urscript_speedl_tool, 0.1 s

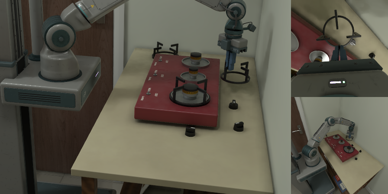R 347 671 1728, 0 100 -1, 58 -1 -82, 4. Base. Camera 1627, 1 42 91, 100 -3 0

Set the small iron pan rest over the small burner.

speedl(in_tool([-0.126, -0.131, -0.125, 0.00, 0.00, 0.00]), a=5)
rq_move(254)
set_base([0.000, 0.000, 0.00])
